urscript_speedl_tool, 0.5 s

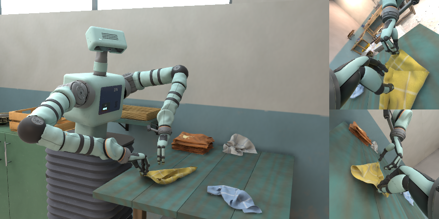R -73 469 1224, 35 92 19, 81 -40 43, 0, tips 11 34 106, 18 37 104, 3 39 106. L -4 441 1298, 0 100 -3, 2 3 100, 32, tips 11 -17 104, 19 -61 106, 3 -61 105. Base. Camera 1324, 0 16 99, 100 -3 0

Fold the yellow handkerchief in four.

speedl(in_tool([0.000, -0.008, 0.005, -0.17, 0.00, -0.01]), a=5) # right
rq_move(255) # right
set_thumb([0.000, 0.000, 0.000]) # right
set_index([0.000, 0.000, 0.000]) # right
set_middle([0.000, 0.000, 0.000]) # right
speedl(in_tool([0.014, -0.041, 0.056, 0.00, 0.00, 0.08]), a=5) # left
rq_move(159) # left
set_thumb([0.000, 0.000, 0.000]) # left
set_index([-0.002, 0.002, -0.002]) # left
set_middle([0.000, 0.000, 0.000]) # left
set_base([0.000, 0.000, 0.000])
